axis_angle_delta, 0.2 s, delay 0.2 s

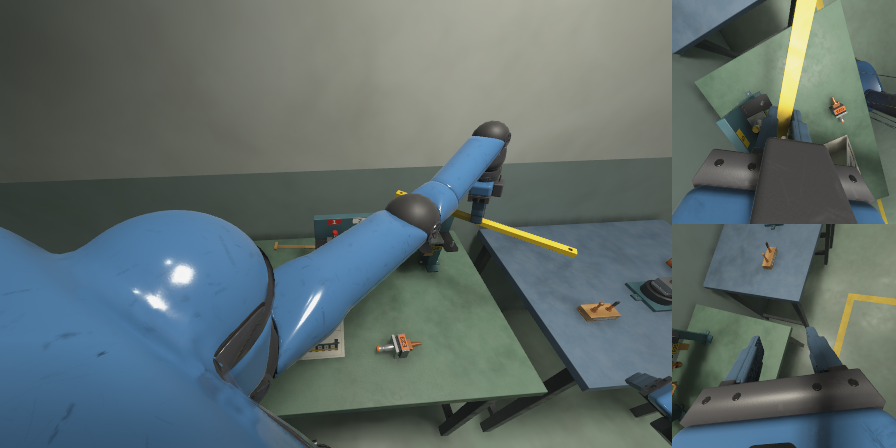R 559 -227 359, 65 -1 -76, -24 -95 -19, 61. L 765 184 388, 5 -20 -98, -97 -23 0, 20. Base. Head 46 42. Camera 88 57 870, 52 53 -67, 72 -70 0

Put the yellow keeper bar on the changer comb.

right position: 0.1 0.2 0.0; rotation: -0.89 0.45 0.09 0.1
left position: 0.1 0.2 0.0; rotation: -0.86 0.16 0.48 0.2; gripper: 0.0
base: -4.6 -5.5 0.1
